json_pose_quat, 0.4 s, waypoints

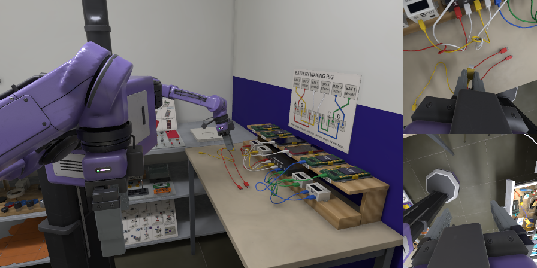R 279 -360 315, 0 0 -100, 42 -91 0, 94. L 348 500 130, 31 -2 -95, -5 -100 0, 16. Base. Camera 479 -655 556, -22 93 -30, 97 22 -1
{"right": {"position": [0.279, -0.360, 0.315], "rotation": [0.001, -0.976, -0.216, -0.001], "gripper": 0.094}, "left": {"position": [0.348, 0.500, 0.130], "rotation": [0.006, 0.987, -0.022, 0.158], "gripper": 0.016}, "base": [0.000, 0.000, 0.000]}

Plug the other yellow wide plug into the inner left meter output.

{"right": {"rotation": [0.002, -0.978, -0.210, -0.001]}, "left": {"position": [0.399, 0.580, 0.171], "rotation": [-0.025, 0.973, 0.171, 0.152], "gripper": 0.000}}
